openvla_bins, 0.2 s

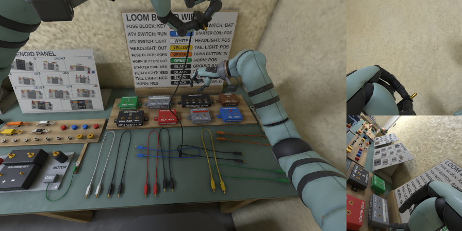R 91 -115 564, -31 51 80, -84 -55 2, 12, tips 13 22 104, 13 56 105, 5 37 63. L 44 -127 192, 64 48 60, -77 42 48, 1, tips 14 -29 91, 16 -47 93, 5 -38 53. Base. Head -3 43. Camera 545, 0 -67 -74

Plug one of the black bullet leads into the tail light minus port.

128 128 128 128 128 128 38 128 128 128 128 128 128 128 128 128 122 145 159 144 120 141 0 128 128 128 128 128 128 128 128 128 128 128 128 128 128
